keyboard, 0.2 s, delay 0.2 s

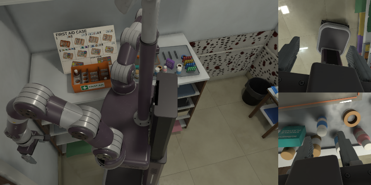R 108 1057 1101, -1 100 -1, 98 1 22, 50. L -458 955 373, 0 100 0, 11 0 99, 94. Base. Camera 1168, 2 80 61, 100 -2 0

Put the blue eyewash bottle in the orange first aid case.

R> a1 f13
